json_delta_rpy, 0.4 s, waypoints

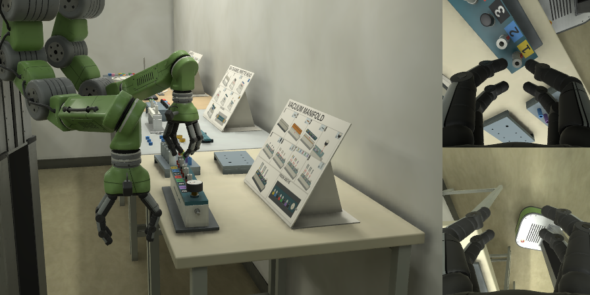R 367 -462 934, 0 0 -100, -96 -27 0, 68, tips 18 -42 146, 18 42 146, -18 42 146, -18 -42 147. L 406 86 977, 0 0 -100, -92 38 0, 23, tips 18 19 146, 18 -20 147, -18 -19 146, -18 19 146. Base. Camera 634 -1548 1384, -7 97 -23, 100 7 0

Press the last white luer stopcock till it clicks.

{"right": {"position": {"x": -0.1, "y": 0.0, "z": 0.1}, "rotation": {"roll": -0.1, "pitch": 0.0, "yaw": 0.0}, "thumb": {"thumb_x": 0.0, "thumb_y": -0.2, "thumb_z": 0.0}, "index": {"index_x": 0.0, "index_y": 0.8, "index_z": 0.0}, "middle": {"middle_x": 0.0, "middle_y": 0.3, "middle_z": 0.0}, "ring": {"ring_x": 0.0, "ring_y": -0.7, "ring_z": 0.0}}, "left": {"position": {"x": 17.3, "y": -6.4, "z": 5.4}, "thumb": {"thumb_x": 0.0, "thumb_y": 0.1, "thumb_z": 0.0}, "index": {"index_x": 0.0, "index_y": -0.3, "index_z": -0.1}, "middle": {"middle_x": 0.0, "middle_y": 0.4, "middle_z": 0.0}, "ring": {"ring_x": 0.0, "ring_y": -0.4, "ring_z": 0.0}}, "base": {"forward": -0.1, "left": -0.1, "turn_left": 0.0}}
